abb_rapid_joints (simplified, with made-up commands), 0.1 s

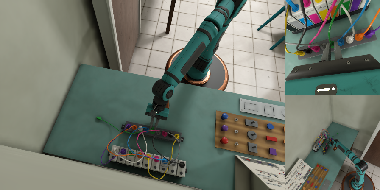R joints 4 4 107 25 36 140, 807 8 90, 57 21 -79, 34 -94 0, 12. Camera 1042 87 1002, -35 -23 -91, -59 81 2
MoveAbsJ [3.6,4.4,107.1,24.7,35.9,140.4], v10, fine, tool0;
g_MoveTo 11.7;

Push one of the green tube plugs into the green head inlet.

MoveAbsJ [3.4,4.7,107.6,25.2,35.0,140.0], v60, fine, tool0;
g_MoveTo 0.0;
